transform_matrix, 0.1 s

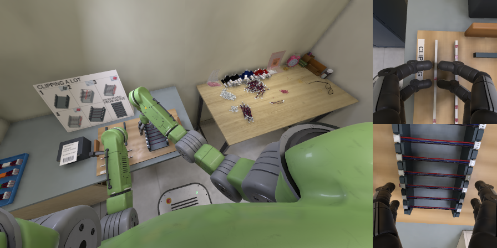R 527 79 58, 0 0 -100, -17 99 0, 126, tips 19 -78 144, 18 79 144, -18 78 144, -18 -79 144. L 378 326 32, -3 47 -88, 100 7 0, 8, tips 18 12 131, 18 -12 131, -18 -12 131, -18 12 131. Base. Camera 99 -16 711, 51 -14 -85, -25 -97 0
right matrix: -0.986 -0.168 0.000 0.527 -0.168 0.986 0.000 0.079 0.000 0.000 -1.000 0.058; gripper: 0.126; thumb: 0.019 -0.078 0.144; index: 0.018 0.079 0.144; middle: -0.018 0.078 0.144; ring: -0.018 -0.079 0.144
left matrix: -0.067 0.997 -0.033 0.378 0.877 0.074 0.475 0.326 0.476 0.002 -0.880 0.032; gripper: 0.008; thumb: 0.018 0.012 0.131; index: 0.018 -0.012 0.131; middle: -0.018 -0.012 0.131; ring: -0.018 0.012 0.131
base: 0.000 0.000 0.000

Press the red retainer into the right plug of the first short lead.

right matrix: -0.986 -0.168 0.000 0.527 -0.168 0.986 0.001 0.079 0.000 0.001 -1.000 0.058; index: 0.018 0.078 0.144
left matrix: -0.067 0.997 -0.033 0.378 0.877 0.075 0.475 0.326 0.477 0.003 -0.879 0.032; middle: -0.018 -0.013 0.131
